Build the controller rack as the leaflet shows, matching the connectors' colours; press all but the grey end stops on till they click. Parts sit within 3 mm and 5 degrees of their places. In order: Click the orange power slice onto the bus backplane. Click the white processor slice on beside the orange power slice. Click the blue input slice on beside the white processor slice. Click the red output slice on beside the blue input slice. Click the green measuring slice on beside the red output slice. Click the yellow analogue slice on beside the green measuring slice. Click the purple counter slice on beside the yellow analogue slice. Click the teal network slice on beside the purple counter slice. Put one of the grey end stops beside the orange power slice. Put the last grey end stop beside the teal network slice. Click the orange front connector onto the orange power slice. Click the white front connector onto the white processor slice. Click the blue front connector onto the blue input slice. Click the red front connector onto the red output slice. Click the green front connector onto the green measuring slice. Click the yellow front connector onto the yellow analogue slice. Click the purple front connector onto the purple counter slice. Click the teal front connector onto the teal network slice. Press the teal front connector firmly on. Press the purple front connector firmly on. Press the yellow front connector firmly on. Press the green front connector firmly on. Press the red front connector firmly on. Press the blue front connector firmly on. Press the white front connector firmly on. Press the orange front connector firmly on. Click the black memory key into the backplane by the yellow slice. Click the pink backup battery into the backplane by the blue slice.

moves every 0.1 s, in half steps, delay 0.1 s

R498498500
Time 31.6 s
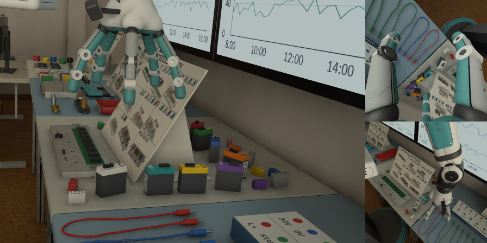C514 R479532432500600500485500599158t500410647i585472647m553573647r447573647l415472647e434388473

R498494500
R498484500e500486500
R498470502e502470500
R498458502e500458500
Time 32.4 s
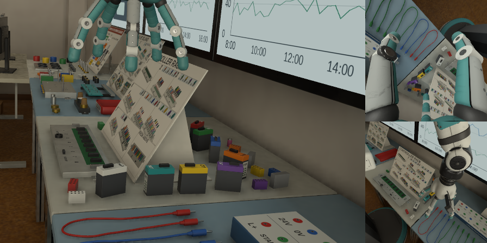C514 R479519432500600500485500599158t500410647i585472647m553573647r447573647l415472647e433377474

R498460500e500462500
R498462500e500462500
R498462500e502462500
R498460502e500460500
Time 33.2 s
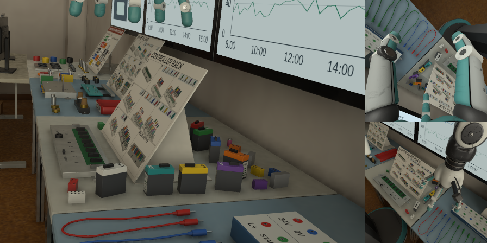C514 R479502432500600500485500599158t500410647i585472647m553573647r447573647l415472647e433359474

hold
hold
hold
hold
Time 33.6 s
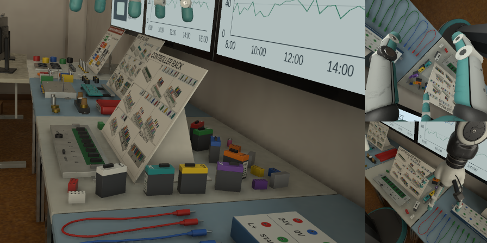C514 R480501432500600500485500599158t500410647i585472647m553573647r447573647l415472647e434356473

hold
B500504505
B501515519
B501528536
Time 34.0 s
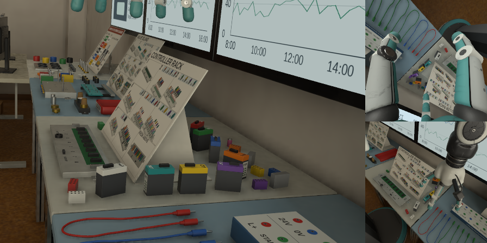C514 R480501434500600500484499599158t500410647i585472647m553573647r447573647l415472647e434356474

B501536547
B501536548
R498498500 B501528537
B500514519
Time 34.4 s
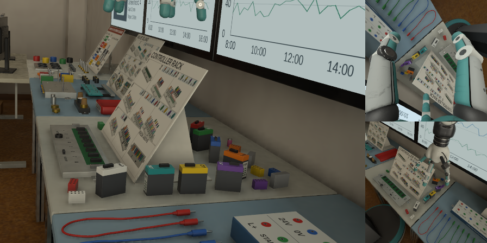C514 R487500465500600500471500596158t500410647i585472647m553573647r447573647l415472647e436356495

hold
hold
hold
hold
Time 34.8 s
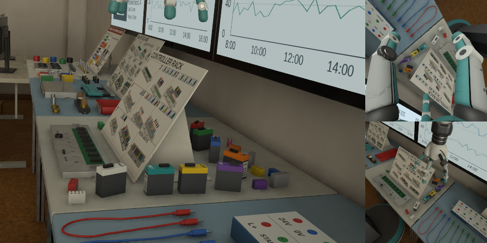C514 R487501466500600500469500595158t500410647i585472647m553573647r447573647l415472647e436357499

hold
hold
hold
hold
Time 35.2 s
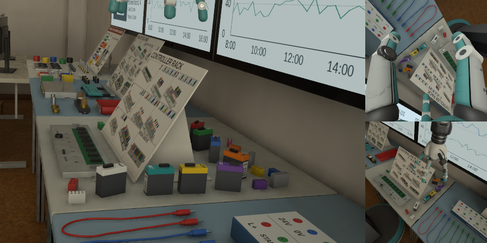C514 R487501467500600500469500595158t500410647i585472647m553573647r447573647l415472647e436356500

R510498498500504500500t500501500i499500500m499499500r501499500l501500500
R526500498500510500500t500504500i496501500m497496500r503496500l504501500
R544520499500516500500t500508500i493502500m496494500r504494500l507502500
R560546497500520500500t500510500i491503500m494492500r506492500l509503500
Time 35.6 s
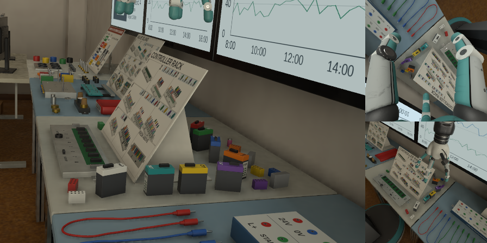C514 R491501467500600500474500597157t500413647i583473647m551570647r449570647l417473647e437357500

R576568495500526500500t500510500i490504500m494492500r506492500l510504500
R584580495500528500500t500508500i490504500m494491500r506491500l510504500
R584586499500530498500t500506500i496501500m498497500r502497500l503501500
R584588503500530498500t500505500i496501500m498497500r502497500l504501500
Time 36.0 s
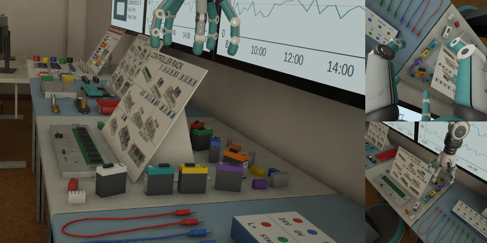C514 R509517466499600500493499600133t500425647i571477647m544560647r456560647l429477647e452371495

R580590509500530498500t500496500i497501500m498497500r502497500l504501500
R576590519498532500500t500504502i485505501m490487501r510487501l516505501
R570590535498532500500t500498500i499500500m499499500r501499500l501500500
R565590551500532500500t500504499i501500499l498499499
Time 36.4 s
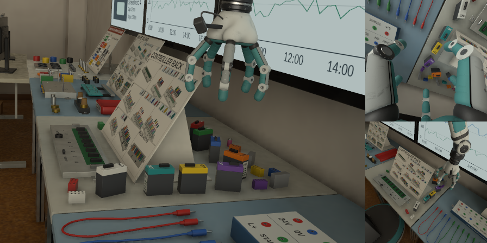C514 R527538469498600501518500598121t500427648i563479647m539553648r461553648l437480648e467393494

R559588563500534500500m504505499l494498499
R553584569496534502500
R545580575486534504500
R535574576478534506500
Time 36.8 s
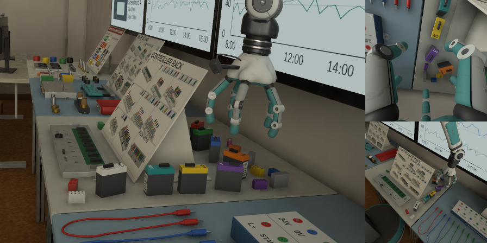C514 R539557483495600499542503591125t500429647i567478646m542557647r458557647l433478647e476416501

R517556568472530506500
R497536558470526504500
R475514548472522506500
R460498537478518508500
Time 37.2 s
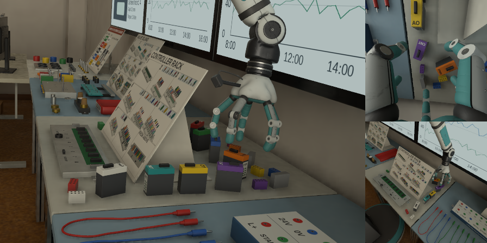C514 R542569496488597480560523577126t500429646i567478646m542557647r458557647l433478647e480431515

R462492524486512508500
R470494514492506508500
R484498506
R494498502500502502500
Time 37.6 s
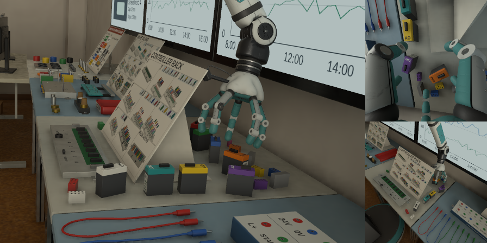C514 R534568501481594472564534569126t500429646i567478646m542557647r458557647l433478647e481430522

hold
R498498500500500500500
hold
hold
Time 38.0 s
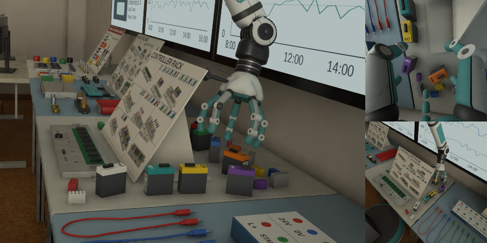C514 R534568501480594472564534569126t500429646i567478646m542557647r458557647l433478647e481430522

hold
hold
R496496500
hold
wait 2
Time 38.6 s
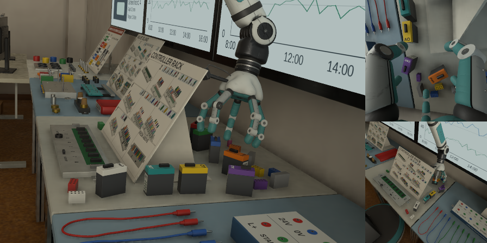C514 R534567501480594472564534569126t500429646i567478646m542557647r458557647l433478647e481430522

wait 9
R498524496504500504500
R500546494508500508500t500502500i498500500m499499500r501498500l502501500
R498546494
R498532498502500500500t500503500i498501500r500500499
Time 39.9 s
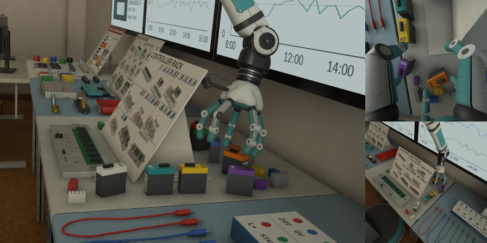C514 R534574500476594475563534570124t500430646i567478646m542557647r459557647l433478647e481437521

R498520500i498501500m498497500r502498500l502501500
R498508500t500504500i493502500m496495500r503496500l506502500
R498502500t500499500i498500500m499499500r501499500l501500500
R498500500t500501500i496501500m498497500r502497500l503501500
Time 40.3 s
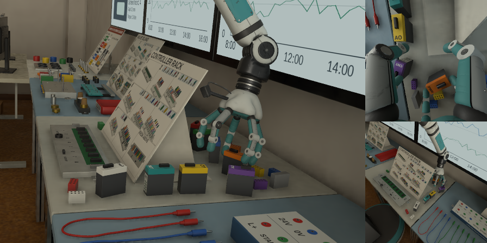C514 R534578500477594475563534570117t500434646i562480646m539554647r461554647l437480647e480443521

Rt500499500i502499500m501501500r500501500l499499500
Ri498501500m499499500r501499500l502500500
Rt500504500i495502500m497496500r502496500l505501500
Rt500507500i491503500m495493500r504493500l508503500
Rt500510500i495502500m494491500r506491500l510504500
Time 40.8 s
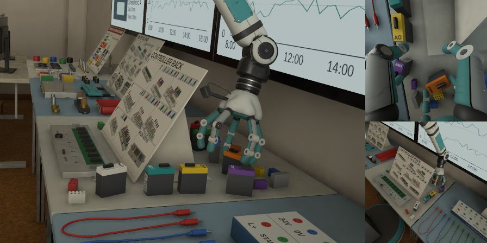C514 R534578500477594475563534570115t500433646i561480646m538553647r462553647l439480647e480444521

Rt500510500i495502500m497496500r503496500l505502500
Ri495502500m500501500r500502500l505502500
Rt500497500i494502500m496497500r504497500l504501500
Rt500501499i487504498m490489498r510489498l512504498
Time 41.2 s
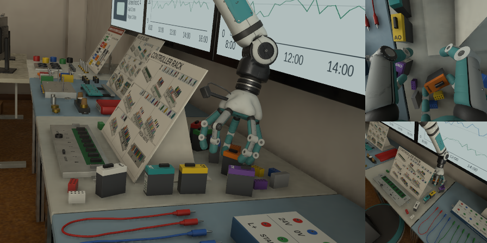C514 R534578500477594475563534570100t500445646i554483646m536547647r464547647l447483647e480444521

Rt500508499i480506496m485480496r516480496l520506496
Rt500512498i481506495m484481495r516481495l520506495
R498496500t500501501i508497502m498503501r503503501l492497502
R498492500m499509501r501508501l485495503
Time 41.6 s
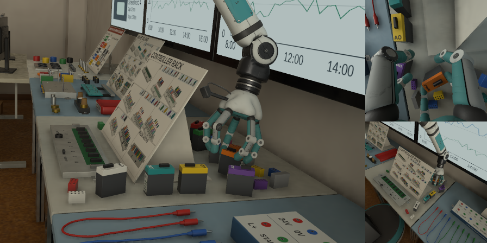C514 R534578500477594475563534570082t500450645i536488643m534534645r466535645l464488644e480444521

R498484500m499512502r501511502
R498474500m497507500r503506500
R498468500m495505500r505505500
R498476500m493503500r507503500l499500500
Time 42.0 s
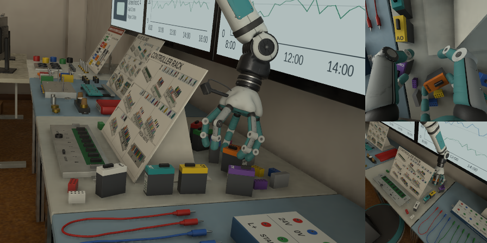C514 R534575500477594475563534570095t500447647i550484647m536545647r464544647l450484647e480440521

Rr507501500
Rm492499500r508499500
Rr508498499
R500498496m491497499r509497499
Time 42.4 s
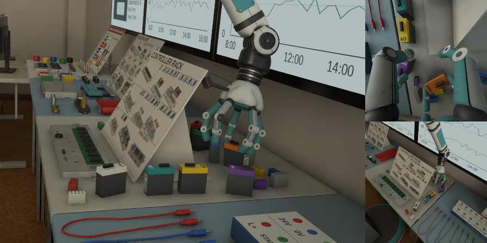C514 R534573500477594475563534570099t500447647i550483647m535548647r465548647l449484647e481437521

R510496484502504494500m490496499r510496499
R522492468506510488500m490495499r510495499
R529486448512514486500m489494499
R527478434518518484500r511494499
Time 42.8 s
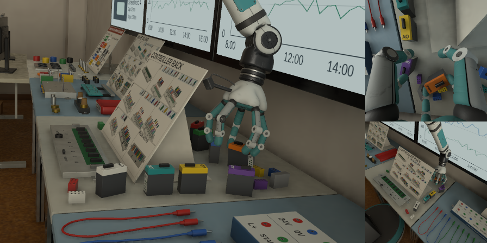C514 R537572497480595478567530568097t500447647i550483647m535547647r465547647l449484647e480437518

R505464428522524482500m488494498r512495499
R477450428524530482500m488494498r512495499
R445444429518538484500m487495498r513495498
R417444435510546488500m487495498
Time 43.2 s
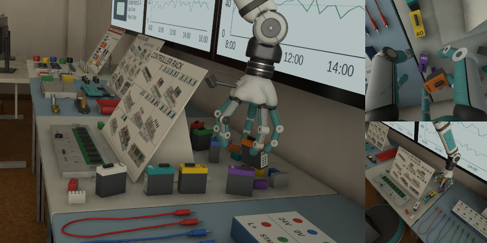C514 R538565482490599496581511558094t500447647i550483647m534544646r465545647l449484647e478428503

R399448451502550492500m486496499r514495498
R388454467498552496500r515496498
R384462493496554498500m485496499
R382468516496554498500r516496498
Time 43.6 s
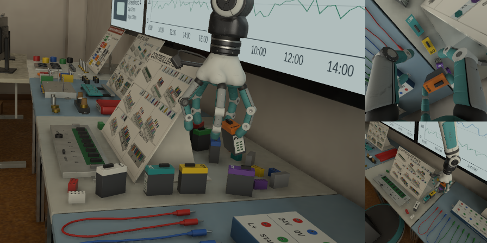C514 R518555471497600502597502525093t500447647i550483647m534543646r466543646l449484647e470405492

R382472536498554500500m484496498
R383476549498552500500r517496498
R391482557498542500500m483497498
R401488563500528498500r518496498
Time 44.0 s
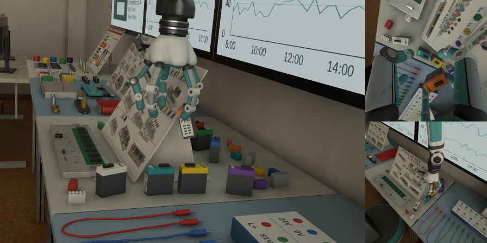C514 R493549477499600500599501483093t500447647i550483647m534543647r466543646l449484647e464390491

R413498573500510498500m482497498
R421506585500496500500r519497498
R429512597500488500500m481497498
R435516605500486500500m481497497r520497498
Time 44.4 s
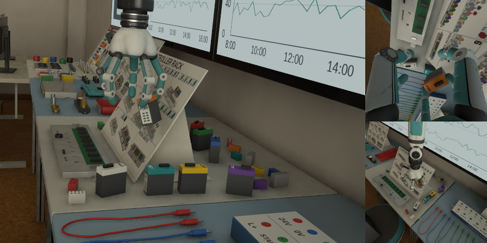C514 R473548493500600500596499473093t500447647i550483647m534543647r466543646l449484647e463384497

R437518611500500498500m480497497
R437520611500518498500r521497497
R439522609502532498500m479497497
R441522609504542496500r522497497
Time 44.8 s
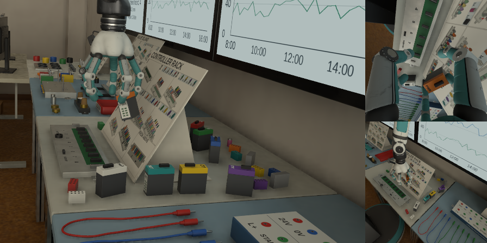C514 R459552516501600499596498472093t500447647i550483647m534543647r466543647l449484647e471389515

R443520603506544496500m478497497
R447520595506542496500r523497497
R451520589508542496500m477497496r523496496
R453520587510542496500r524496496
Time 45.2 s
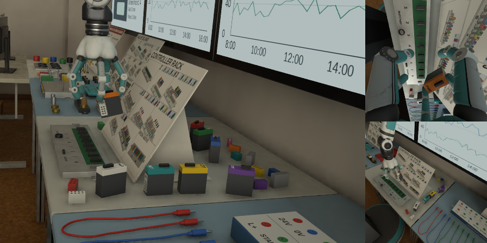C514 R447557539504600500582497443093t500447647i550483647m534543647r466544647l449484647e474397545

R453520585514540502500m476497496
R455520583520540510500
R459522579524538516500m475496496r525496496
R461524574526536522500r525496495
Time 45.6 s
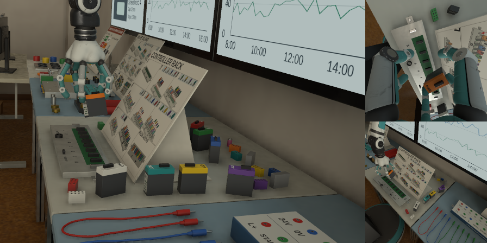C514 R436562559503600508561504421093t500447647i550483647m534543647r466544647l449484647e465404572

R467526566526532522500m475496495r526496495
R471528556524528520500m474496495
R477526542518520516500
R486524526512512510500m473496495r527496495
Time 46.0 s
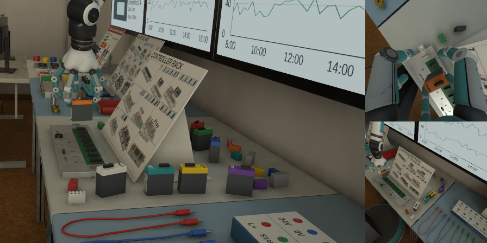C514 R428568574492596525537526411093t500447647i550483647m534543647r466543647l449484647e463412579

R494516512506508504500
Rm472496495r528496494
R500498500502500500500m472496494
hold
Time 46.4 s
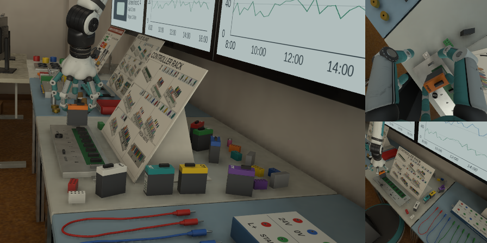C514 R426571578489595530530532410093t500447647i550483647m534543647r466544647l449484647e462417581

Rm471496494r529496494
hold
Rm470496494
Rr530496493
hold
Rm469496493r531496493
hold
R500498496r532495493
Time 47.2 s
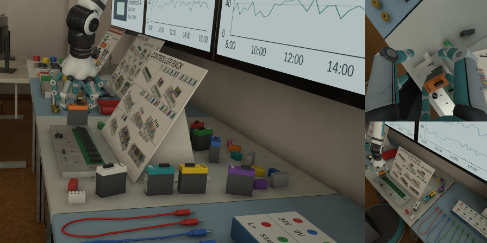C514 R426571578489594531530533411093t500447647i550483647m534544647r466544646l449484647e463417581

Rm468496493
hold
Rm467495493r533495493
Rr533495492
R500500496m467495492r534495492
R500502490500500498500m466495492
